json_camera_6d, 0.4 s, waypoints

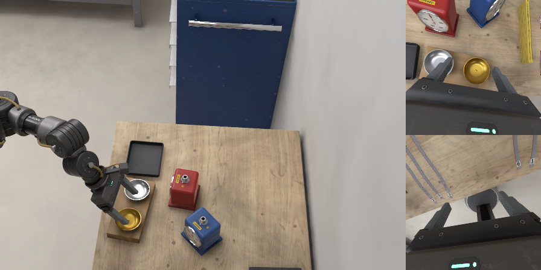R -263 543 1267, -4 62 78, -19 76 -62, 110. L -210 201 1640, 53 61 60, -18 77 -62, 91. Camera 1508, 4 -62 -78
{"right": {"position": [-0.263, 0.543, 1.267], "rotation": [0.980, 0.177, -0.086, -0.192, 0.762, -0.618], "gripper": 0.110}, "left": {"position": [-0.210, 0.201, 1.640], "rotation": [0.830, -0.216, -0.514, -0.183, 0.766, -0.617], "gripper": 0.091}}

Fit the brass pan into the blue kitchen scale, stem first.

{"right": {"position": [-0.263, 0.542, 1.267], "rotation": [0.981, 0.176, -0.086, -0.191, 0.763, -0.618], "gripper": 0.110}, "left": {"position": [-0.215, 0.221, 1.643], "rotation": [0.830, -0.215, -0.514, -0.186, 0.763, -0.619], "gripper": 0.091}}
